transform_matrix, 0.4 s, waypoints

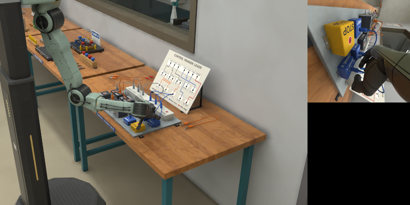R 549 -252 67, 83 2 -56, -3 100 0, 13, tips 22 34 129, 23 79 130, 8 52 90, -13 48 80. Base. Camera -482 -1840 1078, 48 76 -44, 84 -54 1
matrix: -0.556 -0.029 0.830 0.549 -0.017 1.000 0.023 -0.252 -0.831 -0.002 -0.557 0.067; gripper: 0.013; thumb: 0.022 0.034 0.129; index: 0.023 0.079 0.130; middle: 0.008 0.052 0.090; ring: -0.013 0.048 0.080
base: 0.000 0.000 0.000

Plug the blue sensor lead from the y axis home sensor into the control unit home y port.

matrix: -0.556 -0.029 0.831 0.517 -0.017 1.000 0.024 -0.253 -0.831 -0.001 -0.556 0.096; index: 0.023 0.080 0.130
